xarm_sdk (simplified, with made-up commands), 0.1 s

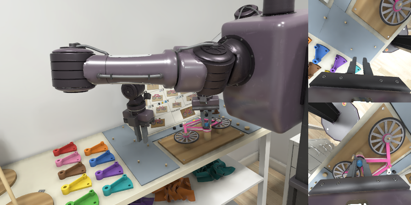R 363 -24 893, -1 0 -100, 68 73 -1, 17. L 390 281 930, 0 0 -100, -89 -45 0, 19. Base. Camera -305 587 1376, 81 -44 -37, -52 -84 -13
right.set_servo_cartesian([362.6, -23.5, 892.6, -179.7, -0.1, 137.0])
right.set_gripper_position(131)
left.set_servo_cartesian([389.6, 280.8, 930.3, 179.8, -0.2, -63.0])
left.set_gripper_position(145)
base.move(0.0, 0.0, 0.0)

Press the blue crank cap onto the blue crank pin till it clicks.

right.set_servo_cartesian([363.1, -23.4, 893.0, -179.6, -0.2, 137.0])
right.set_gripper_position(208)
base.move(0.1, 0.0, 0.0)
